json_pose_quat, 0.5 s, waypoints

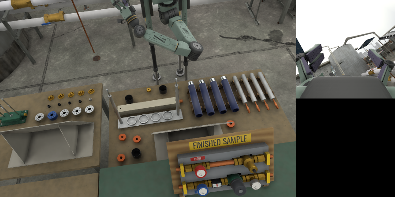R 322 -312 1296, -66 -37 65, -75 37 -55, 120. Base. Camera 1665 -213 2007, -61 -2 -79, 14 98 -13
{"arm": {"position": [0.322, -0.312, 1.296], "rotation": [0.717, -0.064, -0.411, 0.559], "gripper": 0.120}, "base": [0.000, 0.000, 0.000]}

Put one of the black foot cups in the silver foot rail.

{"arm": {"position": [0.388, -0.435, 1.194], "rotation": [0.714, 0.320, -0.435, 0.446]}}
